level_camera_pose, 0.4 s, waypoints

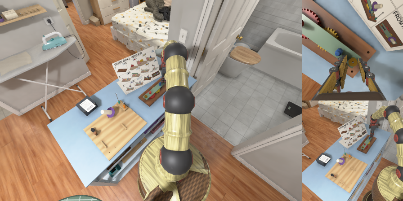R 116 883 825, 0 100 -1, 4 1 100, 32. Base. Camera 967, 0 83 56, 100 0 0
R529721456500600499504501600032 B500500500

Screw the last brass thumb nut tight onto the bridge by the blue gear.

R529721456500600500424500565022
